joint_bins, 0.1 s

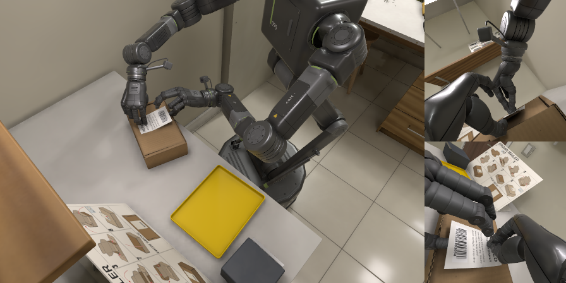R joints 67 16 -68 66 88 -47 -33, 579 48 913, 9 22 -97, 36 90 24, 0, tips 15 48 121, 23 48 125, 5 47 123, -10 42 58, -22 41 53. L joints 57 22 -103 104 -49 -99 104, 503 42 943, 90 8 -42, -42 -4 -91, 55, tips 15 -10 123, 24 -80 125, 6 -80 125, -10 -41 63, -22 -40 58. Torso joints 320. Base. Camera 572 712 1664, -20 -55 -81, -94 33 1

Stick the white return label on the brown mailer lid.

128 128 128 128 128 128 128 1 128 128 128 128 128 128 128 128 128 128 128 128 128 128 128 128 128 128 128 128 128 128 170 128 127 128 128 128 128 128 128 128 128 128 129 128 128 128 128 128 128 128
